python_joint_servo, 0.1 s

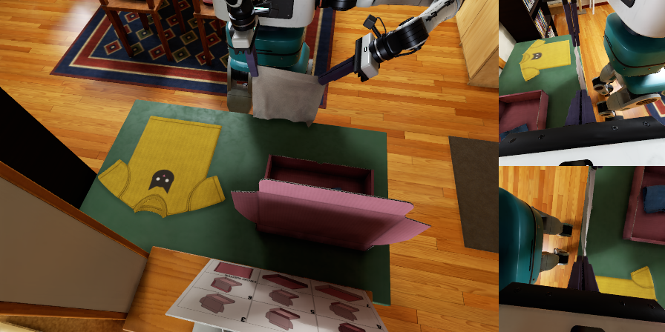R joints 152 9 -121 124 -34 46 -14, 269 8 238, 0 14 -99, 100 0 0, 2. L joints 106 102 -97 133 132 -75 -61, 269 227 240, 0 -71 -70, -100 0 1, 2. Torso joints 327. Base. Camera 968 180 903, -46 -15 -87, -22 97 -5
right.servo_j([2.651, 0.152, -2.113, 2.163, -0.586, 0.798, -0.241])
right.gripper.move(0.002)
left.servo_j([1.854, 1.782, -1.696, 2.323, 2.312, -1.310, -1.057])
left.gripper.move(0.002)
torso.move(0.327)
base.move(0.000, 0.000, 0.000)

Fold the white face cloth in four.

right.servo_j([2.637, 0.147, -2.127, 2.156, -0.599, 0.790, -0.248])
right.gripper.move(0.000)
left.servo_j([1.843, 1.768, -1.708, 2.312, 2.301, -1.295, -1.069])
left.gripper.move(0.000)
